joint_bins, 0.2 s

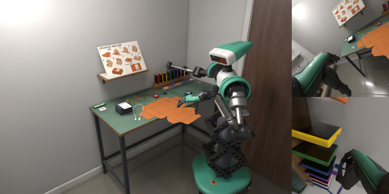R joints 49 61 -16 51 -12 -75 2, 393 -833 1035, -65 -62 -45, 68 -73 2, 1, tips 17 34 106, 19 56 108, 7 45 63, -10 43 56, -22 42 51. L joints 6 49 46 132 86 -95 -6, 370 342 1124, 24 -13 -96, -84 46 -27, 96, tips 15 12 123, 21 -106 124, 4 -106 125, -13 -107 122, -28 -104 102. Torso joints 268. Base. Camera 552 1536 1763, 6 -91 -42, -100 -5 -4

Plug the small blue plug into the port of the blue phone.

128 128 128 128 128 128 128 0 128 128 128 128 128 128 128 128 128 128 128 128 128 128 128 128 128 128 128 128 128 128 255 128 128 128 128 128 128 128 128 128 128 128 128 128 128 128 128 128 128 128
